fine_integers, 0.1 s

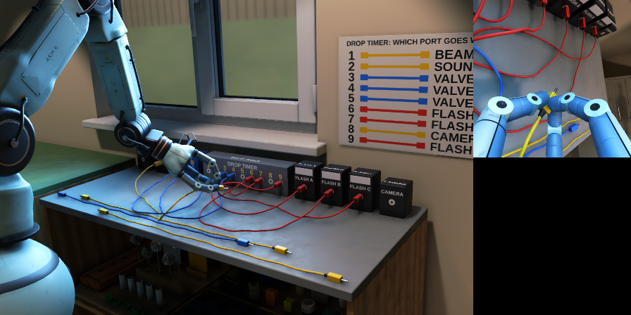R 475 -75 96, 46 -64 -61, -53 -75 39, 3, tips 0 -12 145, 3 2 141, -9 9 145. Base. Camera -403 -844 484, 76 60 -27, 61 -79 -6
47471,-7477,9600,23361,-5054,8670,291,0,-1240,14506,289,152,14062,-887,909,14526,0,0,0

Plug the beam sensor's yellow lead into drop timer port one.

49701,-3403,9912,23931,-3144,9541,0,0,235,13708,-746,-475,13297,941,-494,13213,23,6,-4
